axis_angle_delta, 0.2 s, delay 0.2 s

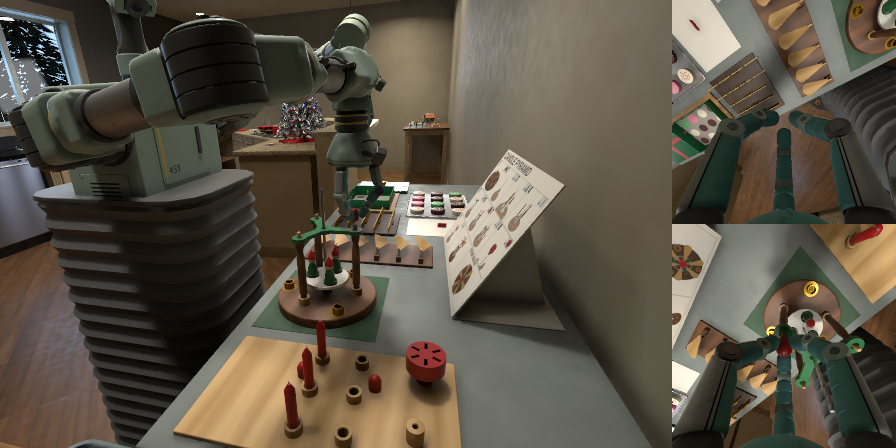R 485 -36 203, 0 0 -100, -98 -18 0, 13, tips 0 -14 146, 13 7 146, -13 8 146. L 423 297 322, 0 0 -100, -1 -100 0, 14, tips 0 15 147, 13 -8 147, -13 -8 147. Base. Camera 614 -660 401, -24 91 -33, 97 24 -4

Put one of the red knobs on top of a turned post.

right position: 0.2 0.0 -1.0; gripper: 0.0; thumb: 0.0 1.2 -0.6; index: -1.5 -1.0 -0.9; middle: 1.4 -0.9 -0.7
left rotation: 0.98 -0.17 0.04 0.1; thumb: 0.0 0.0 0.0; index: 0.0 0.0 0.0; middle: 0.0 0.0 0.0
base: 0.0 0.0 0.0
